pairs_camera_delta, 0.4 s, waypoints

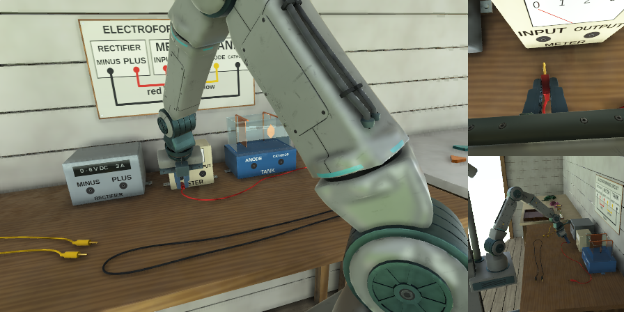R -149 79 757, -8 72 69, 96 -13 25, 11. Base. Camera 347, -5 -95 -31

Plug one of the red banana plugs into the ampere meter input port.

position x=-2 y=-3 z=+9 rotation rx=+0.0 ry=-0.1 rz=+0.1 grip=-11 | base forward=+0 left=+0 turn_left=+0.0
